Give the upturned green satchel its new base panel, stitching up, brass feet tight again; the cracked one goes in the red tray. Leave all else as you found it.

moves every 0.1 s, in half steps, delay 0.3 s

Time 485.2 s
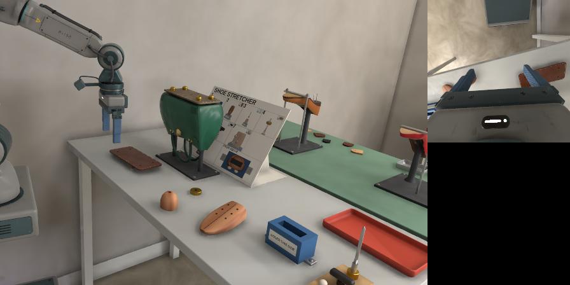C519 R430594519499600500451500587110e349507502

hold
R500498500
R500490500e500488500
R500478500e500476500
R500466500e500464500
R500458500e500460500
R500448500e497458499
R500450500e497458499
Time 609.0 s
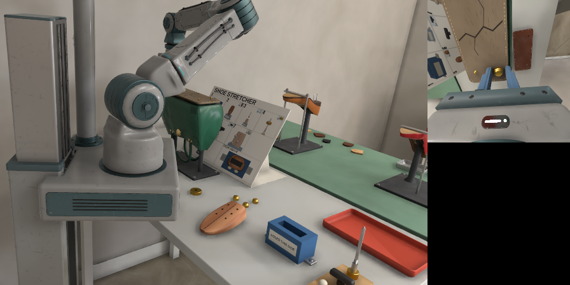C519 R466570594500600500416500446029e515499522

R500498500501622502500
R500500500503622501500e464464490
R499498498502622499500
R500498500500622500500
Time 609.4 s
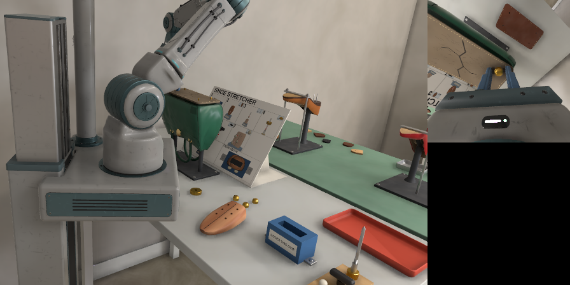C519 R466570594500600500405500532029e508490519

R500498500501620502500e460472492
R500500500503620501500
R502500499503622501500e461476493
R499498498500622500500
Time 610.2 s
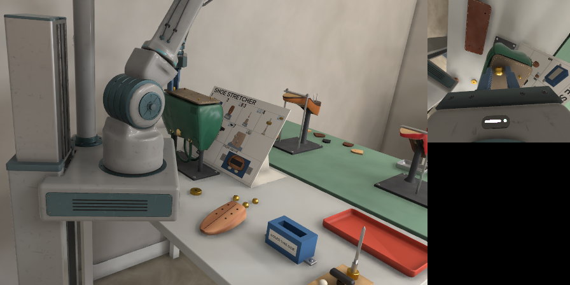C519 R466570594500600500552500585029e491477516

hold
hold
R500500500500448500470
R502500499500400500500
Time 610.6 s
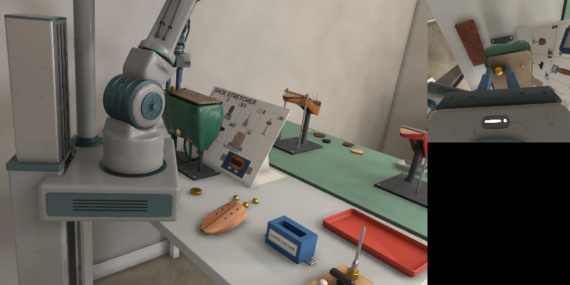C519 R466570594500600500584500555029e486475516

R502500499500380500500e542520503
R501500497499378498500
R501500497499376498500e545526506
R501502497497378499500
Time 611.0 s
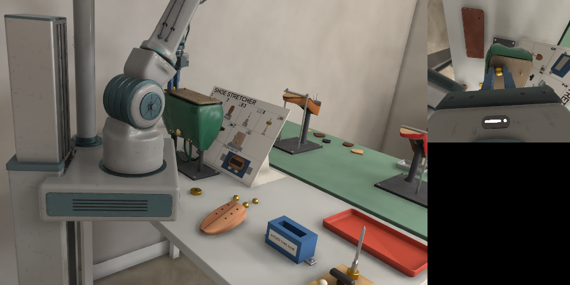C519 R466570594500600500559500580019e488476516

R500502500498378501500e547532510
R500502500497378499500
R500502500497378499500e545538511
R500502500497378499500
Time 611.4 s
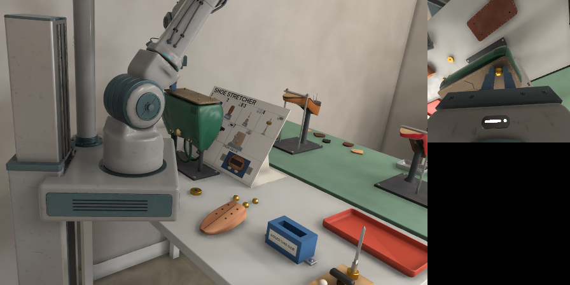C519 R466569594500600500464500593019e497481517

R500502500498378501500e543542511
R500502500500378500500
R500502500500378500500e537544512
R500502500499378498500
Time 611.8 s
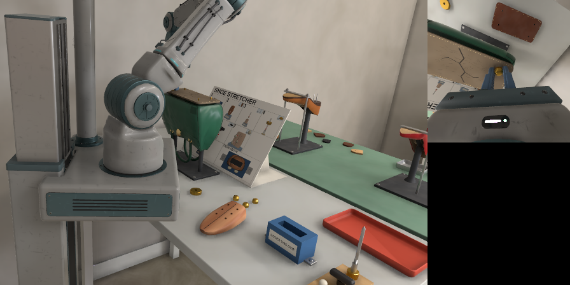C519 R466569594500600500404500530019e506488519

R500502500499378498500e531546514
R500502500499378498500
R499502498499378498500e525546514
R499502498499378498500
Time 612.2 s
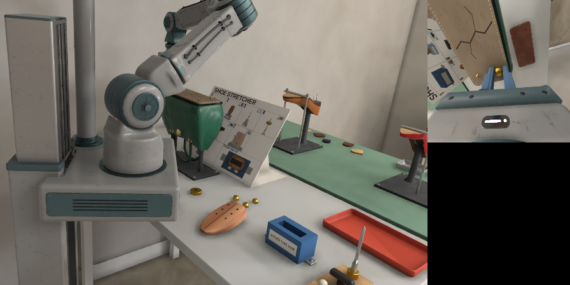C519 R466569594500600500417500444019e514497521

R499502498498378501500e520544514
R499502498498376501500e520546514
R499502498499376498500
R499502498499378498500e512540515
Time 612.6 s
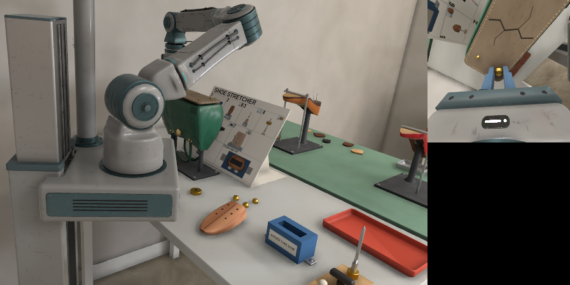C519 R466569594500600500492500400019e519506523

R499502498497378499500
R499502498497394499515e507534512
R499502498500476500511
R499502498500566500500e494484496
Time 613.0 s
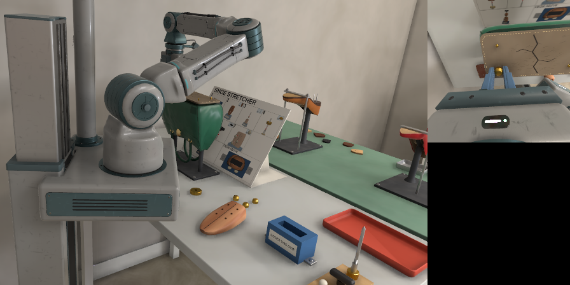C519 R466569594500600501573500432019e523514526

R500500500500614500500
R498500501500624500500e488464490
R500498500501624502500
R499498498501622502500e487462488
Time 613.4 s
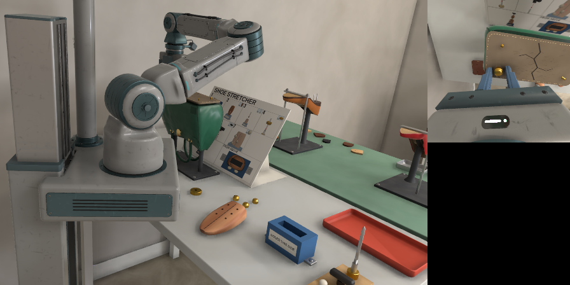C519 R466569594500600500572500430030e523517527

R499498498500622500500
R500500500500622500500e480460488
R500500500502622499500
R502500499503622501500e478460487
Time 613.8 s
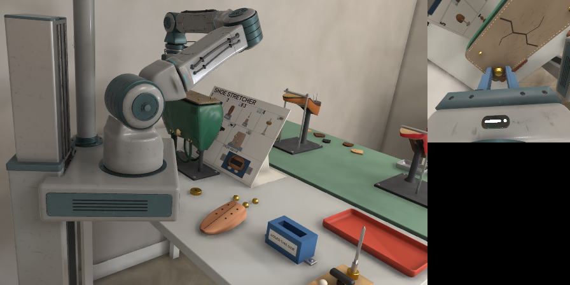C519 R466569594500600500490500401030e520508524

R500498500501622502500
R502498499501622502500e470460490
R500498500500622500500
R499500498500622500500e466460489
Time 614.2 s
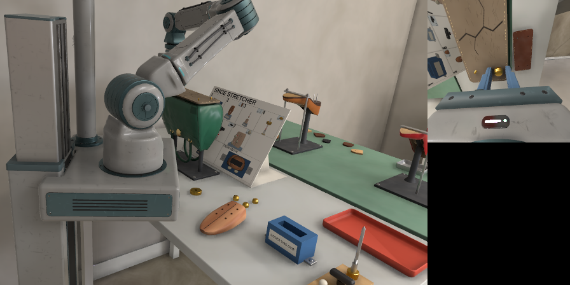C519 R466570594500600500416500446030e516499522

R500498500503622501500
R500498500503622501500e463462488
R499498498501622502500
R500500500501622502500
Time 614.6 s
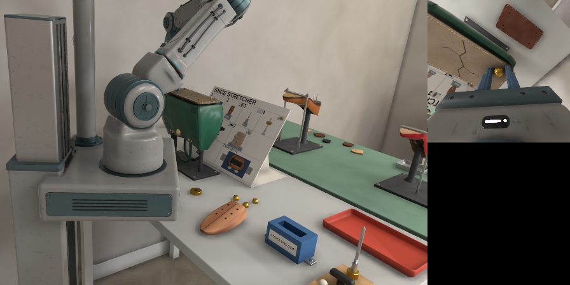C519 R466570594500600500405500532030e509490520

R500500500500622500500e457470493
R500498500500622500500
R500498500502622499500e461476493
R500498500502622499500
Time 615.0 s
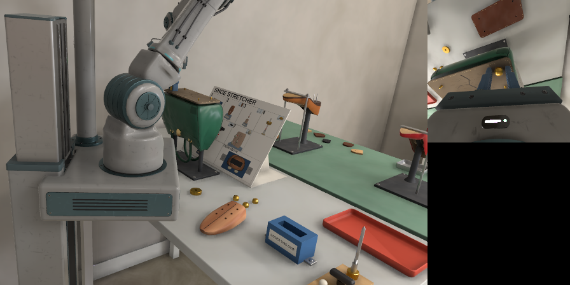C519 R466570594500600500466500594030e500482517

R499500498503622501500
R500500500501612502500
R500498500501572502500
R502498499
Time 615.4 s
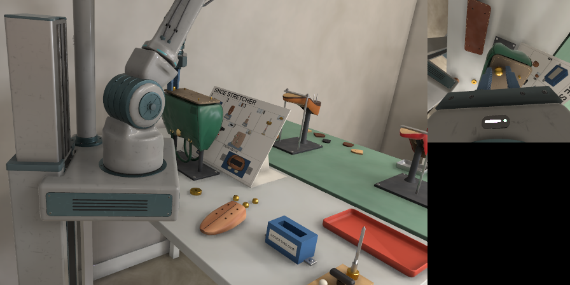C519 R466570594500600500553500585030e491477516

R501500497500504500500
hold
R498500501499490498470e509504501
R500500500499450498500
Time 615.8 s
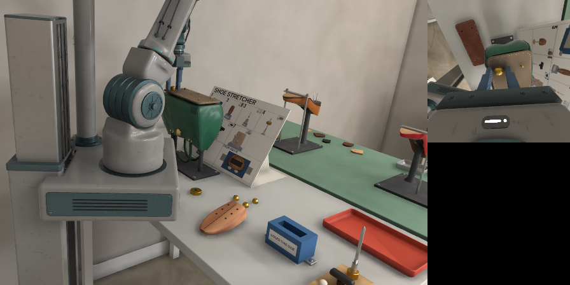C519 R466569594500600500583500555030e485474516

R500500500500406500500
R500500500500384500500e539520502
R500500500500378500500
R500500500499378498500e545526506
